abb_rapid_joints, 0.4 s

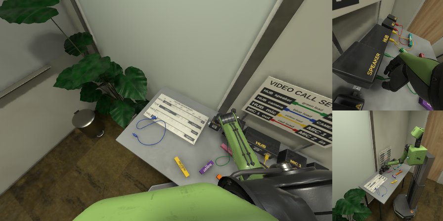R joints 3 24 76 -92 139, 373 -426 56, 26 0 -97, -74 -65 -20, 21, tips 15 29 124, 23 65 125, 6 65 125, -10 40 66. Torso joints 932. Base. Head -9 57. Camera 119 -11 845, 53 -8 -84, -15 -99 0
MoveAbsJ [3.4,23.9,75.5,-92.3,138.5], vmax, fine, tool0;
g_MoveTo 21.3;
Set_thumb [14.9,28.6,124.3];
Set_index [23.3,64.7,125.1];
Set_middle [6.3,65.1,125.2];
Set_ring [-9.9,40.4,65.6];
Set_torso [931.6];
Set_base [0.0,0.0,0.0];
Set_head [-8.6,57.3];

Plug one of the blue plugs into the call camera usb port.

MoveAbsJ [-3.9,23.8,90.5,-100.8,141.5], vmax, fine, tool0;
g_MoveTo 20.3;
Set_thumb [14.9,29.3,124.4];
Set_index [23.3,65.6,125.3];
Set_middle [6.3,65.0,124.9];
Set_ring [-9.9,40.4,65.7];
Set_base [-0.1,0.0,0.0];
Set_head [-8.5,57.3];
